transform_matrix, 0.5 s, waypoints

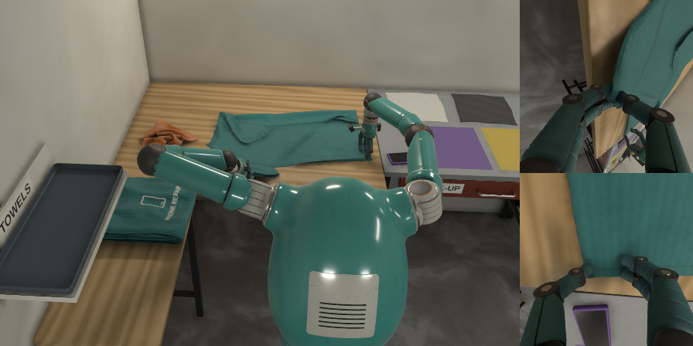R 677 -168 823, -1 0 -100, 99 15 -1, 38, tips 0 -28 146, 12 27 147, -12 27 147. L 458 293 839, 57 -27 -78, 81 1 59, 0, tips 0 20 144, 12 5 144, -12 4 145. Base. Camera -1024 170 2074, 77 4 -63, 6 -100 0
right matrix: -0.153 0.988 -0.010 0.677 0.988 0.153 -0.005 -0.168 -0.003 -0.010 -1.000 0.823; gripper: 0.038; thumb: 0.000 -0.028 0.146; index: 0.012 0.027 0.147; middle: -0.012 0.027 0.147
left matrix: 0.152 0.809 0.568 0.458 0.963 0.008 -0.270 0.293 -0.223 0.588 -0.777 0.839; gripper: 0.000; thumb: 0.000 0.020 0.144; index: 0.012 0.005 0.144; middle: -0.012 0.004 0.145
base: 0.000 0.000 0.000

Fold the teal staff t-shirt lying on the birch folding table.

right matrix: -0.153 0.988 -0.008 0.677 0.988 0.153 -0.005 -0.168 -0.004 -0.009 -1.000 0.819; thumb: 0.000 -0.028 0.145
left thumb: 0.000 0.014 0.142; index: 0.012 0.008 0.142; middle: -0.012 0.009 0.143
